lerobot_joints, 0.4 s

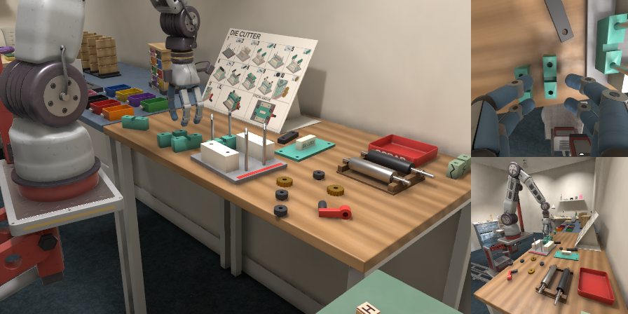R joints -23 16 132 0 32 112, 653 151 912, 1 0 -100, 3 -100 0, 41, tips 19 -28 147, 18 28 146, -18 28 147, -18 -29 147. Torso joints 383. Base. Camera 182 -938 1279, 46 80 -38, 87 -50 0
{"j1.pos": -22.9, "j2.pos": 16.0, "j3.pos": 131.7, "j4.pos": -0.3, "j5.pos": 31.9, "j6.pos": 111.7, "grip.pos": 32, "thumb_x.pos": 18.7, "thumb_y.pos": -28.3, "thumb_z.pos": 146.6, "index_x.pos": 18.4, "index_y.pos": 28.4, "index_z.pos": 146.2, "middle_x.pos": -18.4, "middle_y.pos": 28.5, "middle_z.pos": 146.8, "ring_x.pos": -18.4, "ring_y.pos": -29.0, "ring_z.pos": 146.8, "t1.pos": 382.8, "forward.pos": 0.0, "left.pos": 0.0, "turn_left.pos": 0.0}

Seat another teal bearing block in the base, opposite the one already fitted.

{"j1.pos": -22.7, "j2.pos": 16.5, "j3.pos": 132.0, "j4.pos": 0.0, "j5.pos": 31.1, "j6.pos": 111.2, "grip.pos": 31, "thumb_x.pos": 18.7, "thumb_y.pos": -26.3, "thumb_z.pos": 146.6, "index_x.pos": 18.4, "index_y.pos": 27.4, "index_z.pos": 146.2, "middle_x.pos": -18.4, "middle_y.pos": 26.5, "middle_z.pos": 146.8, "ring_x.pos": -18.4, "ring_y.pos": -27.0, "ring_z.pos": 146.9, "t1.pos": 382.8, "forward.pos": 0.0, "left.pos": 0.0, "turn_left.pos": 0.0}
